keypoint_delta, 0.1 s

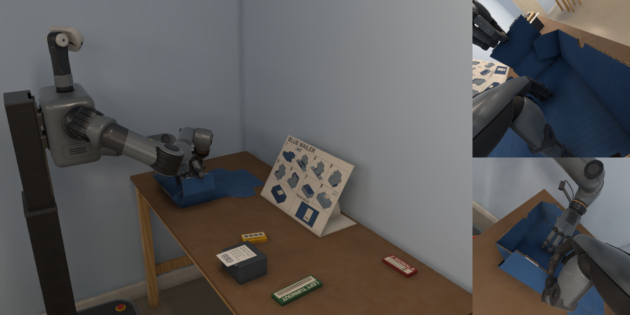R -180 825 1795, 12 99 -10, -43 14 89, 1, tips 18 29 108, 24 47 108, 6 45 63, -14 42 57. L -265 943 1955, 12 99 5, -54 3 84, 96, tips 17 13 121, 29 -102 124, 6 -107 124, -18 -107 121. Base. Camera 1759, -1 38 93, 100 2 0

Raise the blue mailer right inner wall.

R521491482499503513495501521t500496500i500505501m500500500r500500500 L500518499501497497491503514t502495501i499512503m500500500r500500500
